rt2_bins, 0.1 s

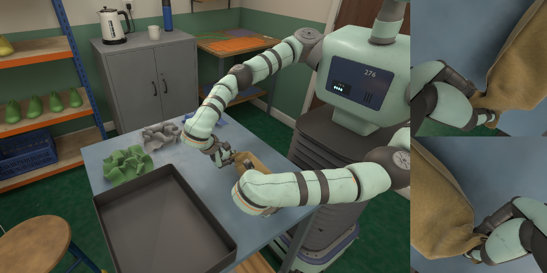R 496 -105 56, -96 0 -29, 29 0 -96, 0, tips 11 31 105, 17 42 105, 2 41 105. L 499 104 57, -95 0 -30, -30 7 95, 0, tips 13 -29 105, 18 -42 105, 4 -40 105. Base. Camera 881 332 576, -42 -68 -60, -85 53 -1

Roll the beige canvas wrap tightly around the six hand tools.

0 126 129 131 128 129 128 255 128 128 128 128 128 128 128 128 128 126 128 132 128 130 128 255 128 128 128 128 128 128 128 128 128 128 128 128
